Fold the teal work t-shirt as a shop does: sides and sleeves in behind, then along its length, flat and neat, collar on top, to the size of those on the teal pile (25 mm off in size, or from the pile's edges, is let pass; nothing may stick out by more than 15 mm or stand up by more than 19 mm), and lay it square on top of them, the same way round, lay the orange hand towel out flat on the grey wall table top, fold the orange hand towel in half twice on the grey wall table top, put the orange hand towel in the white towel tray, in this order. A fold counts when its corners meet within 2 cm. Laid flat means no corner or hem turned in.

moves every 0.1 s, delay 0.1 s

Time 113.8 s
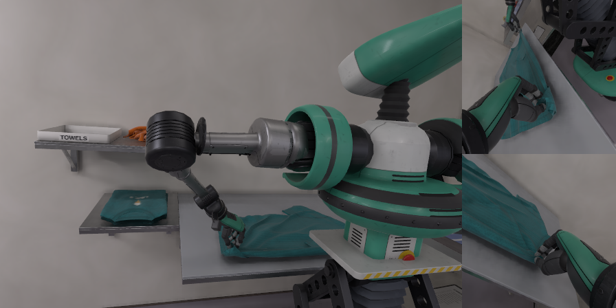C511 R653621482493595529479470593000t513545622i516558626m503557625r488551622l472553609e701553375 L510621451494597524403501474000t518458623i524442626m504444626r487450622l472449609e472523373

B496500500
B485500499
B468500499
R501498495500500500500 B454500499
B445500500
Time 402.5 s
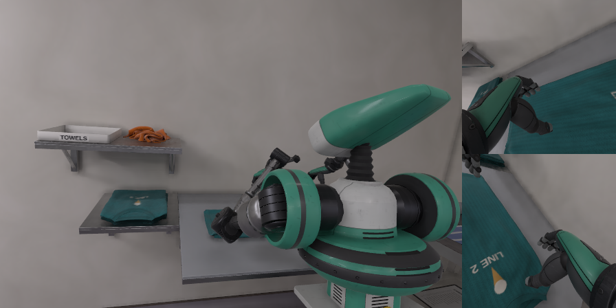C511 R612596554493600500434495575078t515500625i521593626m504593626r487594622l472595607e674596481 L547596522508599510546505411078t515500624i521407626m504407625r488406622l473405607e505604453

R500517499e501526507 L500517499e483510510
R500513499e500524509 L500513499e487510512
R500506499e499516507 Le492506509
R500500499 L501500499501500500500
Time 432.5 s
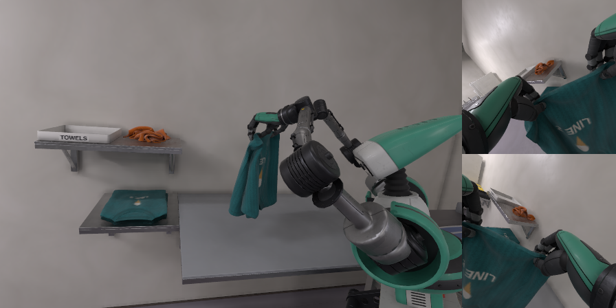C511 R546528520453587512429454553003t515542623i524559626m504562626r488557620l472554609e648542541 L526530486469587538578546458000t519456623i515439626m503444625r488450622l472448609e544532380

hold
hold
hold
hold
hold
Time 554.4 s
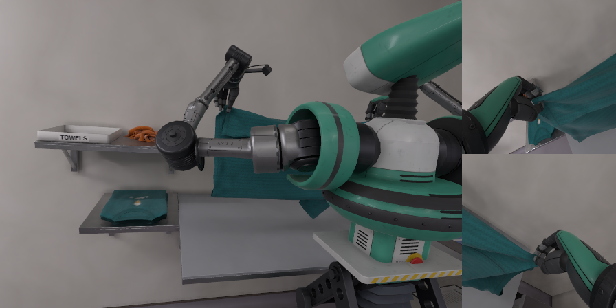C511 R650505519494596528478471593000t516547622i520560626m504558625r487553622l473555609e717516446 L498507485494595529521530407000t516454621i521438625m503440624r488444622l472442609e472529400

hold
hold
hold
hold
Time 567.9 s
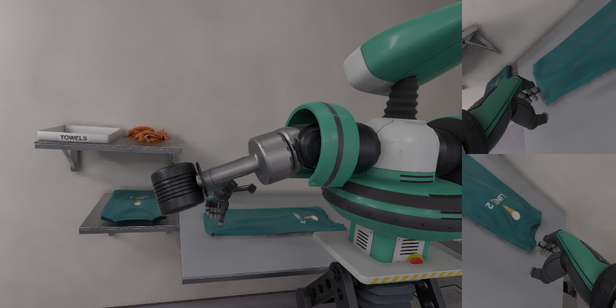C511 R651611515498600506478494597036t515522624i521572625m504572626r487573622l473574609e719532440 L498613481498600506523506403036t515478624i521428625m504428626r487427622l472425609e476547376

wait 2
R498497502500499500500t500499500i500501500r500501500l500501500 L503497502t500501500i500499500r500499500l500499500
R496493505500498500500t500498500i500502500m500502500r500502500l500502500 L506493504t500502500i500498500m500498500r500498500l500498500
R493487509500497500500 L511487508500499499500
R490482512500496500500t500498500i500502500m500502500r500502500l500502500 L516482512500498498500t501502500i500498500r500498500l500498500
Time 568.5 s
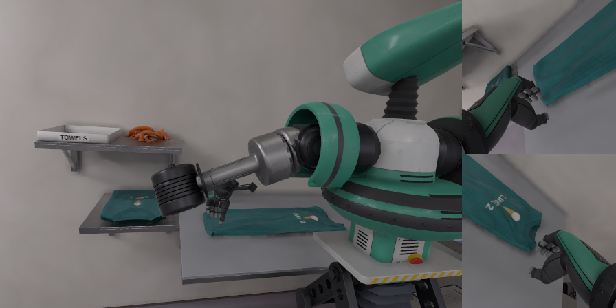C511 R650610516498600506477494597037t515521624i521573625m504573626r487574622l473575609e719532440 L499611482498600506523506403037t514479624i521427625m504427626r487426622l472425609e477548377

R485476517500494501500t500497500i500503500m500503500r500503500l500503500 L523475516501497498500t501503500i500497500m500497500r500497500l500497500
R482471520499492501500m500502500r500502500 L528469520501496498500i500498500m500498500r500498500l500498500
R481468522499492501500t501495500i500504500m500504500r500504500l500504500 L530466522501496498500t500505500i500496500m500495500r500496500l500496500
R480466523499492501500t501498500i500502500m500502500r500502500l500502500e491504518 L531465523500496498500t500502500i500498500m500498500r500498500l500498500
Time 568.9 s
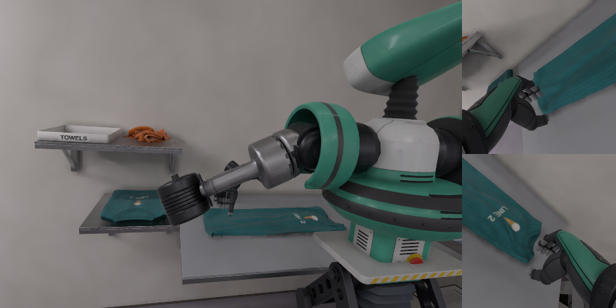C511 R645601522497600505469494595043t514518624i521576625m504576626r487577622l473578609e717534443 L507602488500600507527506404043t515482624i521424625m504424626r487424622l472422609e479556383

R480466523500491501500t500495500i500505500m500505500r500505500l500505500 L532465522500496498500t500505500i500495500m500495500r500495500l500495500
R479466523500491501500t500498500i500502500m500502500r500502500l500502500 L532465522500496498500t500502500i500498500m500499500r500498500l500498500
R480467522500492501500t500494500i500505500m500505500r500506500l500505500 L531465522501496498500t500506500i500494500m500495500r500494500l501496500
R480466523500492501500t500498500i500501500m500501500r500502500l500501500 L531465523501496498500t500502500i500499500m500499500r500499500l500499500
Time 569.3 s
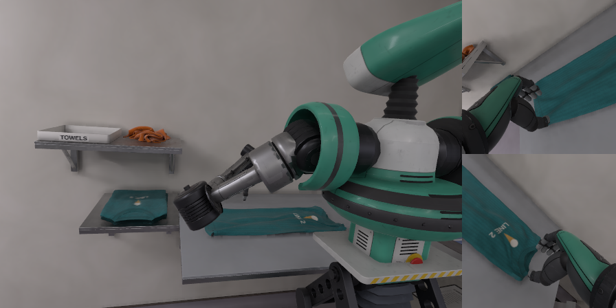C511 R636588531496600504458495591052t515514624i521580625m504580626r487581622l472583610e712536451 L520588498503600507532506406051t515486624i521420625m504420626r487419622l472417609e486565399

R480466523500491500500t500494500i500506500m500506500r500506500l500505500 L531465523501496498500t500506500i500494500m500494500r500494500l501496500
R479466523500491500500t500498500i500502500m500502500r500501500l500501500 L532465522500496498500t500502500i500499500m500498500r500498500l500498500
R479466523500492501500t500494500i500506500m500506500r500506500l501503500 L531465522500496498500t500506500i500494500m500493500r500494500l501496500
R480466523500492501500t500498500i500502500m500502500r500502500l500501500 L531466522500496498500t500502500i500498500m500498500r500498500l500498500
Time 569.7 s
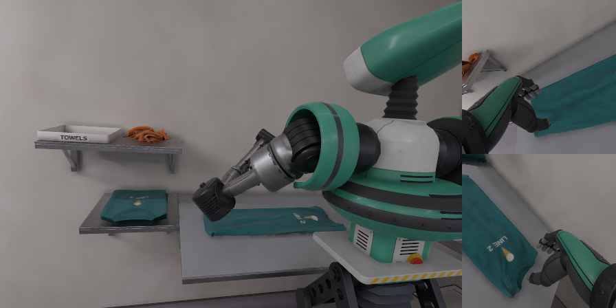C511 R628574540495600503448495585061t515509624i521585625m504585626r487585622l472588610e705538461 L532574507505600508538506408060t515491624i521415626m504415626r487415622l473413609e495567419

R481467522500492501500t500494500i500506500m500506500r500506500l500505499 L531466521501496498500t500506500i500494500m500494500r500494500l500497499
R481468521500492501500t500498500i500502500m500502500r500502500l500503499 L530467520501497498500t500503500i500498500m500498500r500498500l499497499
R483472518500493500500t500495500i500505500m500505500r500505500l500505498 L526471518501497498500t500506500i500495500m500495500r500495500l499494498
R486477514500495500500t500497500i500502500m500502500r500502500l500504499 L520477514t500503500i500497500r500498500l500497499
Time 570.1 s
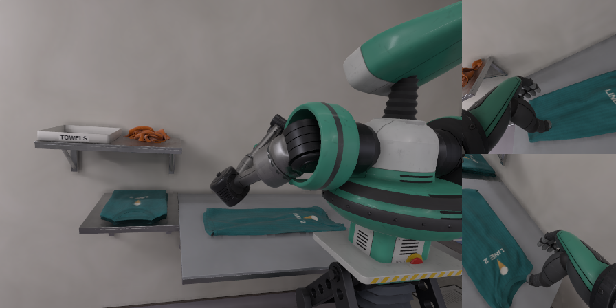C511 R620561549494600501438495579070t515504624i521590626m504590626r487590622l473590609e694537471 L544561516507599509543505410070t515496625i521411626m504410626r487410622l473410609e506562436

R491485510500497500500t500496500i500503500m500503500r500503500l500504498 L514485509500498499500t500503500i500497500r500497500l500497499
R495490506500498501500i500502500 L509490505
R498495502 L504495502i500499500
Rl500499501
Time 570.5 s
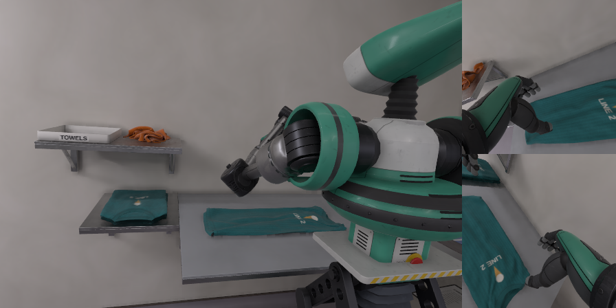C511 R616554553493600500434495575077t515501624i521593626m504592626r487593622l473594607e687535476 L551554521508599509546505411077t515499625i521407626m504408626r487407622l472405607e512557444

hold
Rl500499501
Rl500501500
R500500500
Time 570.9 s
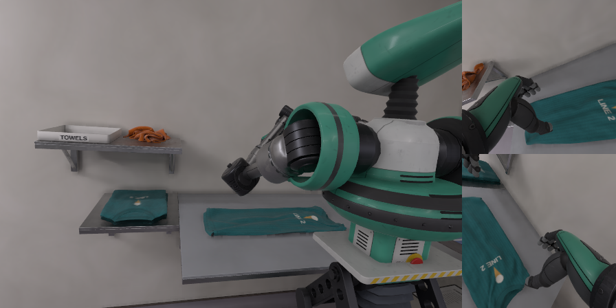C511 R615553553493600500434495575078t515500624i521593626m504593626r487593622l473593608e687535476 L551553521508599510546505411077t515500625i521407626m504407626r487407622l472405607e512557444

hold
R500500500 L500499500
hold
hold
R500500500 L500500500
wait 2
R500501500 L500501500
R500506500e499507501 L500505500e501507500
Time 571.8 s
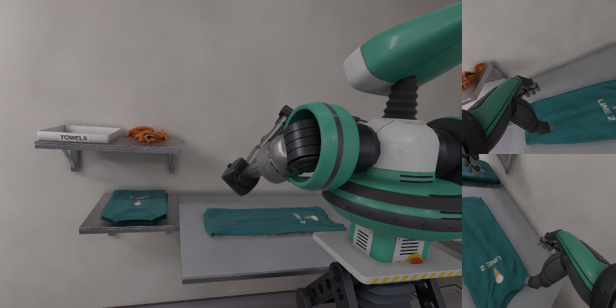C511 R615553553493600500434495575078t515500624i521593626m504593626r487593622l472595607e687535476 L551553521508599510546505411077t515500625i521407626m504407626r487407622l472405607e512557444

R500512500e497517502 L500512500e504516501
R499519500e496527503 L500519500e506526502
R499522501e497531503 L500522501e506530502
R500527501e498533503 L500527501e505532501
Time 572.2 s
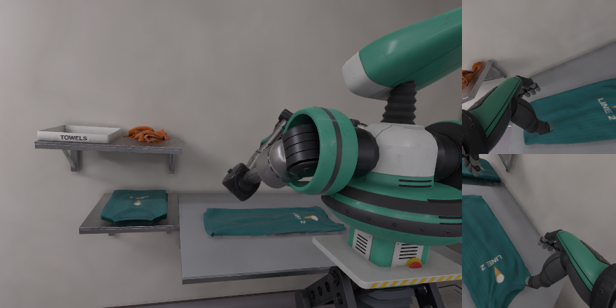C511 R615558553493600500434495575078t515500624i521593626m504593626r487593622l472595607e686541476 L551558521508599510546505411077t515500625i521407626m504407626r487407622l472405607e514563444

R500527500e498532502 L500527500e505532501
R500525499e499529503 L499525499e504530502
R500521500e499527504 L500522500e503528504
R500521500499500500500e499527504 L500522500e503527505
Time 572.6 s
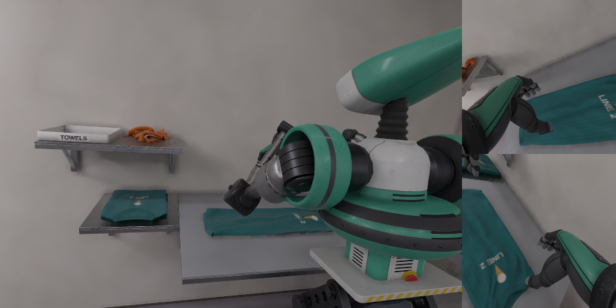C511 R615569554493600500434495575078t515500624i521593626m504593626r487593622l472595607e686554477 L551569522508599510546505411077t515500625i521407626m504407626r487407622l472405607e516576444

R500522500e498528504 L500522500e504528505
R500522500e499527504 L500521500e503527505
R500522500e500528504 L500522500499500500500e503527505
R500522500e500528504 L500522500e503527505
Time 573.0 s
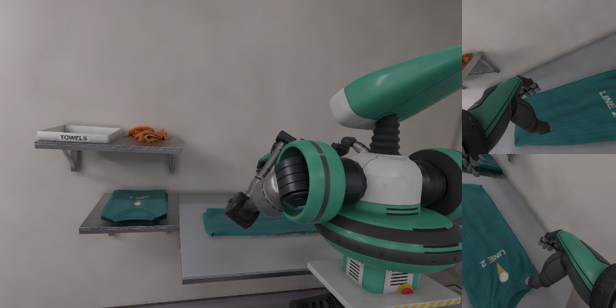C511 R615578554493600500434496575078t515500624i521593626m504593626r487593622l472595607e686565478 L551578522508599510546505411077t515500625i521407626m504407626r487407622l472405607e517587446

R500521500e500527504 L500521500e503527505
R500521500e500526504 L500520500e503527505
R500521500e500526504 L500521500e499525505
R500520499e500526505 L500520500e493521507
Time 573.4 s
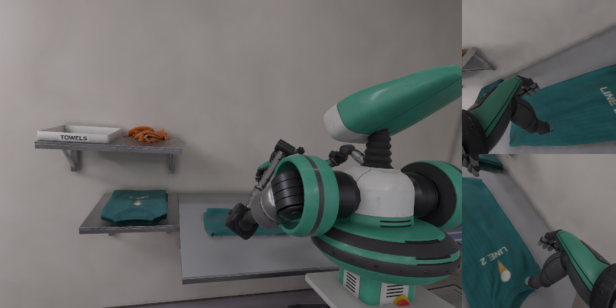C511 R615587554493600500434496575078t515500624i521593626m504593626r487593622l472595607e686576480 L551587522508599509546504411077t515500625i521407626m504407626r487407622l472405607e518598448

R500520500e500527505 L500520500e485516508
R500519500e500527506 L500519500e481513509
R500521500e500528506 L500520499e478511509
R500520499e500529506 L500520499e478510509
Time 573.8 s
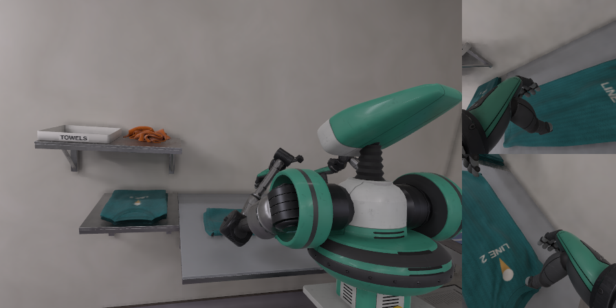C511 R615596554493600500434496575078t515500624i521593626m504593626r487593622l472595607e686587482 L551595522508599509546504411077t515500625i521407626m504407626r487407622l472405607e513605451

R500518499e499529506 L500518499501500499500e480510509
R500512499e498527508 L500513499e485510511
R500507499501499500500e498519506 L500507499e491506509
R500501499e498509503 L500501499e495501505
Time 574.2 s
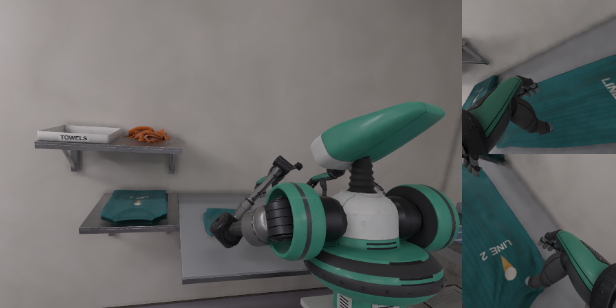C511 R615603554493600500434496575078t515500624i521593626m504593626r487593622l472595607e686599484 L551603522509599510546505411077t515500625i521407626m504407626r487407622l472405607e505609455

hold
hold
hold
hold
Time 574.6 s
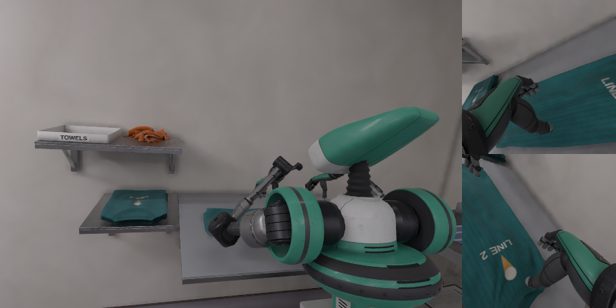C511 R615603553493600501433495574078t515500624i521593626m504593626r487593622l472595607e685601485 L551603521509599510546505411077t515500625i521407626m504407626r487407622l472405607e504609456

hold
B500498503
B499494512
B498488524
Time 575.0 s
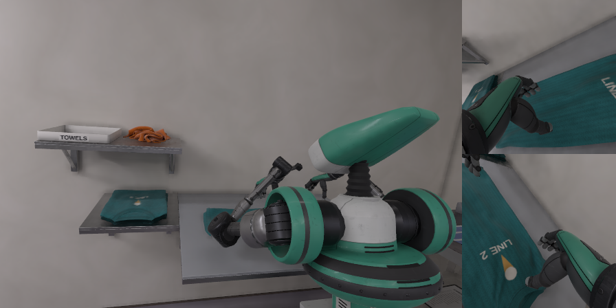C511 R615603554493600501433495574078t515500624i521593626m504593626r487593622l472595607e685601485 L551603521509599510546505412077t515500625i521407626m504407626r487407622l472405607e504609456

B498482536
L501500500500500501500 B498476547
B497471557
B496467566
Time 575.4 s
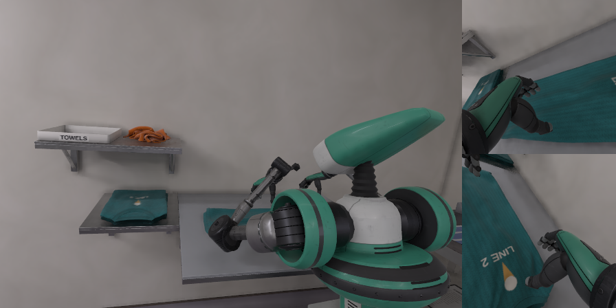C511 R607603555493600500427495568078t515500624i521593626m504593626r487593622l472595607e683601494 L546603517508599511554505416077t515500625i521407626m504407626r487407622l472405607e506609448

B496464574
B497461580
R500500500 B497458583
B497457584
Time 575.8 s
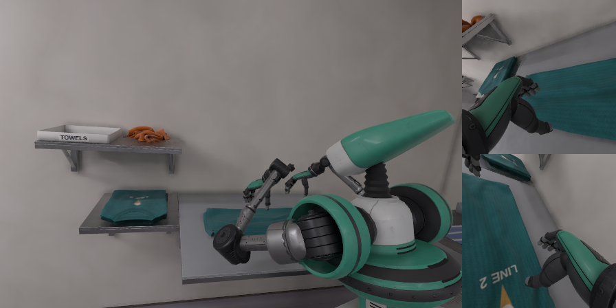C511 R589603556493600499415495552078t515500624i521593626m504593626r487593622l472595607e676601511 L537603506505599512570505429077t515500625i521407626m504407626r487407622l472405607e511609430

B496458583
B497460581
B497462577
B497465570
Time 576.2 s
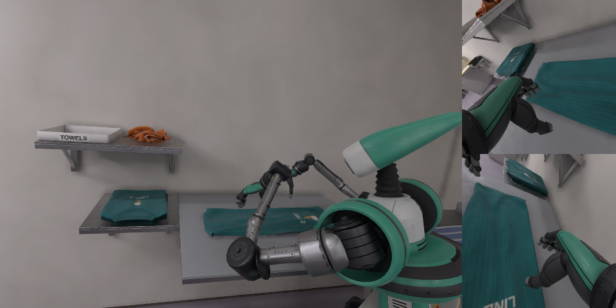C511 R570603553494600497405495531078t515500624i521593626m504593626r487593622l472595607e664601529 L530603493502599513585505447077t515500625i521407626m504407626r487407622l472405607e522609412

B496469562
B497474552
B498480542
B498486530
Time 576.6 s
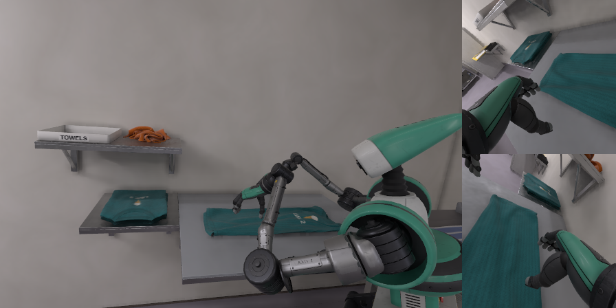C511 R555603547494600496401495513078t515500624i521593626m504593626r487593622l472595607e652601541 L527603481500599513593505463077t515500625i521407626m504407626r487407622l472405607e533609401

B499491517
hold
hold
L500500500
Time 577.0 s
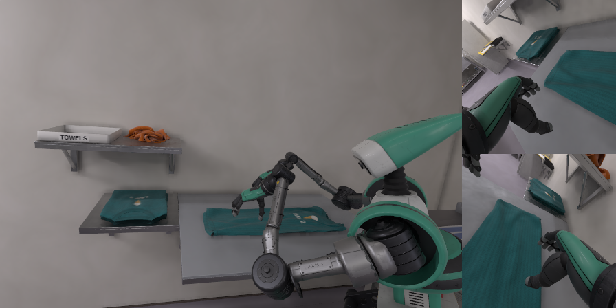C511 R550603545495600496400495507078t515500624i521593626m504593626r487593622l472595607e648601544 L526603477499599513595505468077t515500625i521407626m504407626r487407622l472405607e537609397

hold
hold
hold
Le496494496
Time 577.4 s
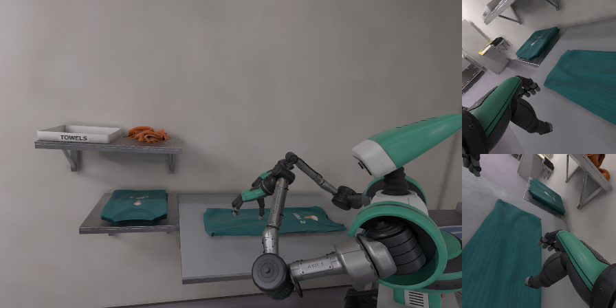C511 R550603545494600496400495507078t515500624i521593626m504593626r487593622l472595607e648601544 L526603477499599513595505468077t515500625i521407626m504407626r487407622l472405607e537609398

L500499500e488481488
L500499500e483469482
Le482464480
L501499500e485462481
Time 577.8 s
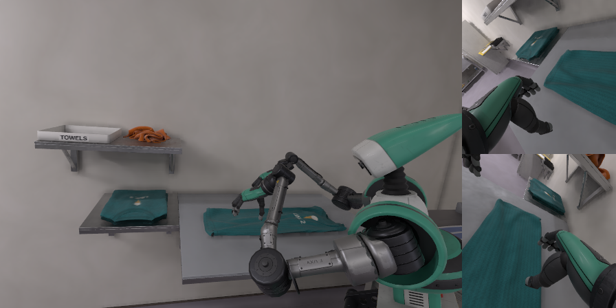C511 R550603545494600496400495507078t515500624i521593626m504593626r487593622l472595607e648601544 L526603477499599513595505468077t515500625i521407626m504407626r487407622l472405607e533603394

L501499500500501500500e487461482
Le490460484
Le493461485
L500499500e496460488
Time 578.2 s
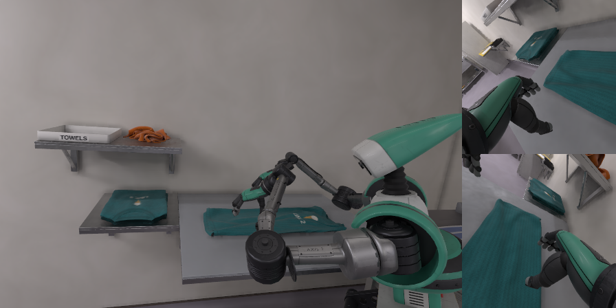C511 R550604545495600496400495508078t515500624i521593626m504593626r487593622l472595607e648601544 L526603477499599513595505468077t515500625i521407626m504407626r487407622l472405607e528587387

Le498459489
Le500460491
Le503460493
Le503470493
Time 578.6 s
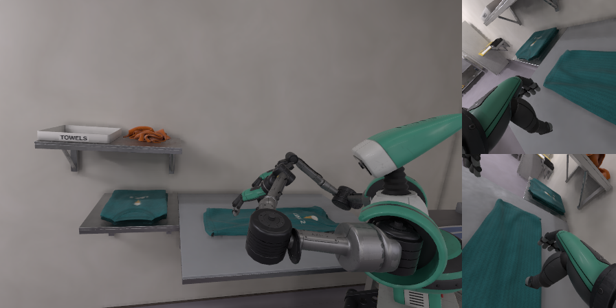C511 R550604545495600496400495508078t515500624i521593626m504593626r487593622l472595607e648601544 L526603477499599513595505468077t515500625i521407626m504407626r487407622l472405607e527571382

hold
hold
hold
hold
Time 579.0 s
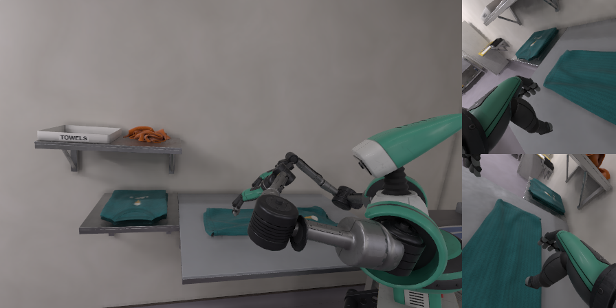C511 R550604545495600496400495508078t515500624i521593626m504593626r487593622l472595607e648601544 L526603477499599513595505468077t515500625i521407626m504407626r487407622l472405607e528563380

hold
Re503496502
Re509485507
Re514476510
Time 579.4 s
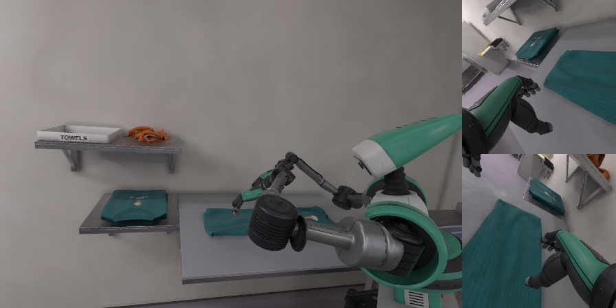C511 R550603545494600496400495507078t515500624i521593626m504593626r487593622l472595607e648601544 L526603477499599513595505468077t515500625i521407626m504407626r487407622l472405607e528563381

Re515472510
Re514472508
Re513472507
Re511473505
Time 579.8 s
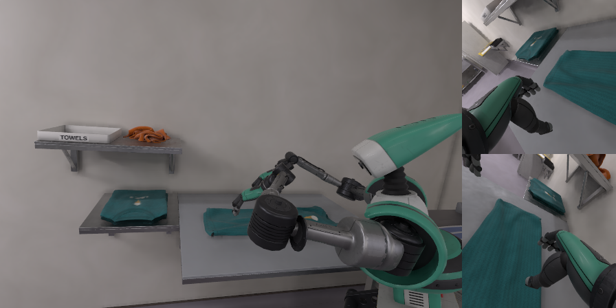C511 R550604545495600496400495507078t515500624i521593626m504593626r487593622l472595607e654590548 L526603477499599513595505468077t515500625i521407626m504407626r487407622l472405607e528563381

R501499501e510475504
Re508476503
Re507477502
Re506477501
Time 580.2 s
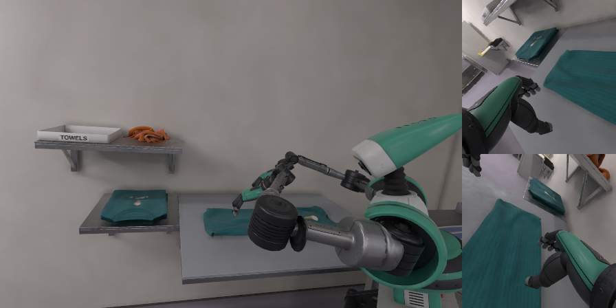C511 R550604545495600496400495507078t515500624i521593626m504593626r487593622l472595607e658580550 L526603477499599513595505468077t515500625i521407626m504407626r487407622l472405607e528563381

Re505477500
Re504477499
R500499501e503479499
Re503483499 Le501497500
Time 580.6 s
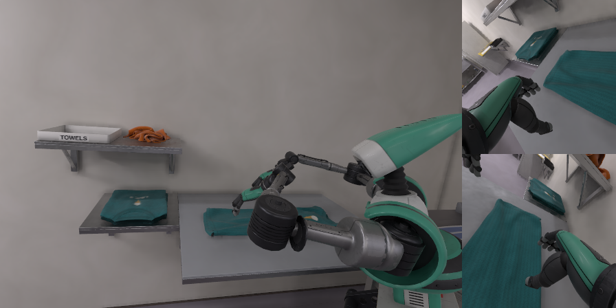C511 R550603545495600495400495507078t515500624i521593626m504593626r487593622l472595607e660571550 L526603477499599513595505468077t515500625i521407626m504407626r487407622l472405607e528563381

hold
R500498500
hold
hold
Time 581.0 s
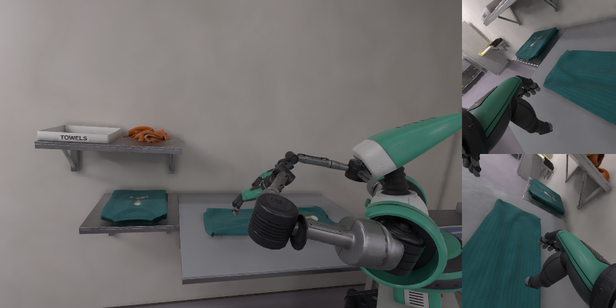C511 R550603545494600495400495507078t515500624i521593626m504593626r487593622l472595607e660566550 L526603477499599513595505468077t515500625i521407626m504407626r487407622l472405607e528562381

hold
R501500501 L503500502500499500500
R501499502499499500500 L506500504500498500500
R502500504498497500500 L512500509501497500500
R502501506497495500500 L516501513502495500500
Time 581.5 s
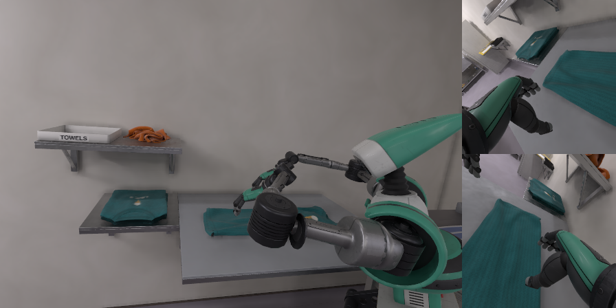C511 R550603545495600495400495506078t515500624i521593626m504593626r487593622l472595607e660567550 L527603478499599513595505470077t515500625i521407626m504407626r487407622l472405607e528562382

R502502509497494499500 L522503518502493499500
R503502510496493499500 L526505521502492499500
R503505510495493499500 L528506523502491499500
R503506509495493499500 L527508523502491499500e508498537
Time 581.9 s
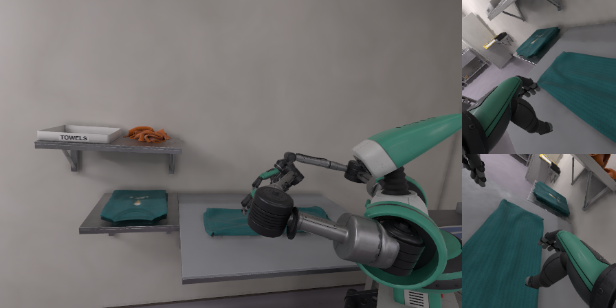C511 R551605549497599489400496497078t515500624i521593626m504593626r487593622l472595607e660568550 L536605486498599516598505479077t515500625i521407626m504407626r487407622l472405607e529562393

R503507509496493499500 L526509522502491499500
R503508507497493500500 L525509522502492499500
R503509507497494500500 L523511521502492499500
R503509506497494500500 L522511521502493499500
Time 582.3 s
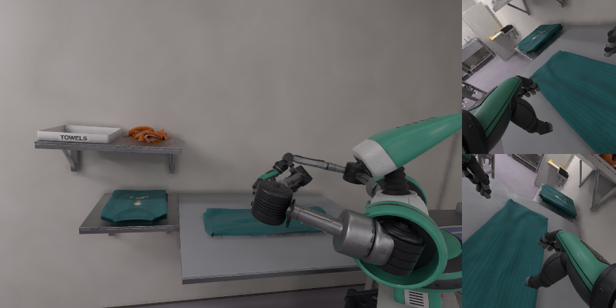C511 R552608552499599484401497488078t515500624i521593626m504593626r487593622l472595607e658570550 L546608496497598518600504492077t515500625i521407626m504407626r487407622l472405607e532563408

R503510505497495500500 L521512520501493499500
R504511503498495500500 L520512520501493499500e516504530
R504511502499496499500e498502500 L518513520501493500500
R504512501500496499500e499501500 L516513519501493500500
